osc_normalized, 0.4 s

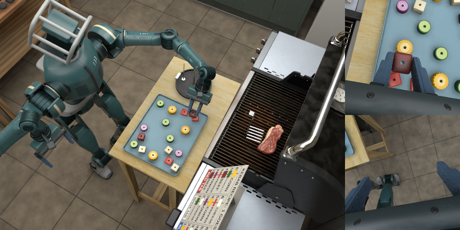R 303 -362 285, 29 -1 -96, 0 -100 1, 110. L 603 164 128, 5 -57 -82, -100 -8 0, 30. Base. Camera 943 -515 1453, -27 40 -87, 83 56 0

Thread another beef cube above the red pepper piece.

[0.000, 0.000, 0.000, 0.000, 0.000, 0.000, -1.00, -0.103, 0.537, 0.231, 0.000, 0.001, 0.037, 0.55, 0.000, 0.000, 0.000]
